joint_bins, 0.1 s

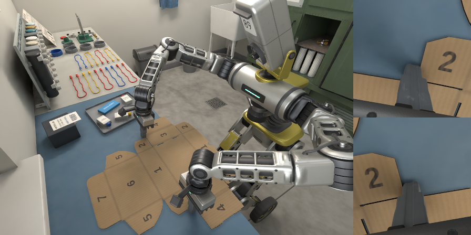R joints 114 34 -122 88 -74 69 -134, 527 -192 813, 14 0 -99, 0 -100 0, 0. L joints 113 35 -120 88 -76 71 -132, 525 193 813, 13 1 -99, 1 -100 -1, 0. Torso joints 242. Base. Camera 700 422 1428, -38 -67 -64, -86 50 -2

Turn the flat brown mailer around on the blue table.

128 128 128 128 128 128 128 0 128 128 128 128 128 128 128 1 128 128 128 128
